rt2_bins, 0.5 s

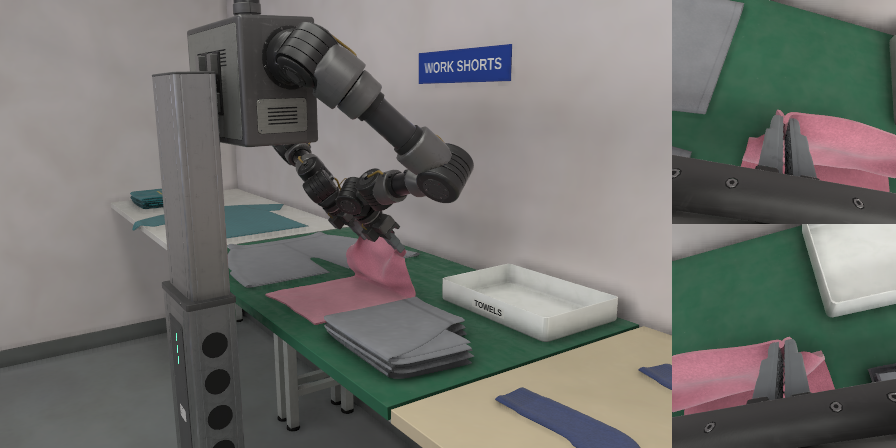R 418 -75 142, 67 0 -75, 0 -100 0, 4. L 416 100 143, 66 0 -75, 0 -100 0, 5. Base. Camera -533 -1414 566, 48 85 -21, 87 -50 -3

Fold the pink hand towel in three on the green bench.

0 168 128 136 128 133 128 255 169 129 135 128 133 128 255 128 128 128
